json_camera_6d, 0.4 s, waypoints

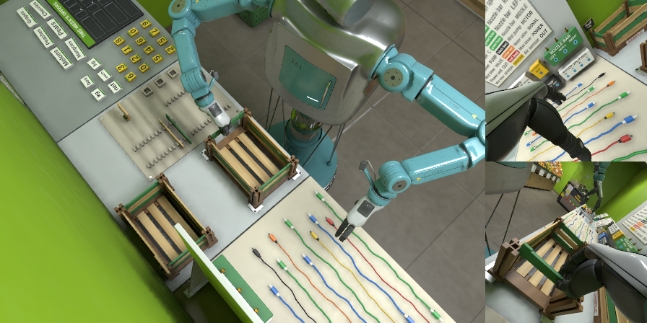R -72 -117 1490, 2 41 91, 65 69 -32, 1, tips 16 38 124, 24 54 125, 7 54 125. L 329 182 1286, 0 38 92, 63 -71 30, 96, tips 15 12 123, 21 -106 124, 4 -106 125. Base. Camera 1476, 0 -38 -92
{"right": {"position": [-0.072, -0.117, 1.490], "rotation": [0.761, -0.598, 0.251, 0.648, 0.691, -0.320], "gripper": 0.001, "thumb": [0.016, 0.038, 0.124], "index": [0.024, 0.054, 0.125], "middle": [0.007, 0.054, 0.125]}, "left": {"position": [0.329, 0.182, 1.286], "rotation": [-0.773, -0.588, 0.238, 0.635, -0.714, 0.296], "gripper": 0.096, "thumb": [0.015, 0.012, 0.123], "index": [0.021, -0.106, 0.124], "middle": [0.004, -0.106, 0.125]}, "base": [0.000, 0.000, 0.000]}

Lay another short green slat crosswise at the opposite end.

{"right": {"position": [-0.070, -0.116, 1.499], "rotation": [0.761, -0.601, 0.246, 0.649, 0.691, -0.320], "gripper": 0.000, "thumb": [0.017, 0.052, 0.119], "index": [0.022, 0.045, 0.122], "middle": [0.006, 0.048, 0.122]}, "left": {"position": [0.328, 0.181, 1.285], "rotation": [-0.773, -0.588, 0.238, 0.635, -0.714, 0.296], "gripper": 0.096, "thumb": [0.015, 0.012, 0.123], "index": [0.021, -0.106, 0.124], "middle": [0.004, -0.106, 0.125]}, "base": [-0.001, 0.000, 0.000]}
